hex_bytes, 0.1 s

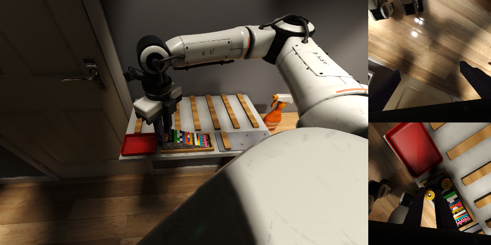R -64 376 304, 0 100 0, 61 0 79, 21. L -404 203 16, 0 100 0, -76 0 -65, 128. Base. Head -40 46. Camera 457, 0 72 70, 100 0 0

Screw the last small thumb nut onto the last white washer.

8008008007FF802A71EA1800800800800800800000800800800800800
